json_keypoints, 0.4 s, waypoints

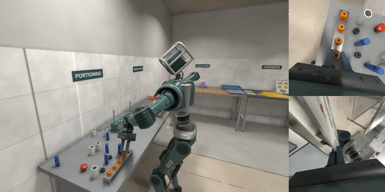R 108 -409 187, -40 61 -68, -87 -1 50, 2. L 267 431 77, -1 46 -89, 100 0 0, 23. Base. Camera -145 1074 638, 38 -89 -25, -92 -39 1
{"right": {"points": [156.2, -482.2, 269.3, 117.9, -408.6, 181.9, 98.4, -408.8, 193.1]}, "left": {"points": [268.1, 375.8, 184.0, 289.1, 431.0, 77.4, 245.8, 430.8, 77.6]}, "base": [0.0, 0.0, 0.000]}

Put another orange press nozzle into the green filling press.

{"right": {"points": [156.4, -482.3, 269.5, 116.9, -408.7, 182.7, 99.4, -408.8, 192.9]}, "left": {"points": [291.9, 356.8, 228.9, 316.7, 409.5, 122.2, 278.5, 413.7, 122.3]}}
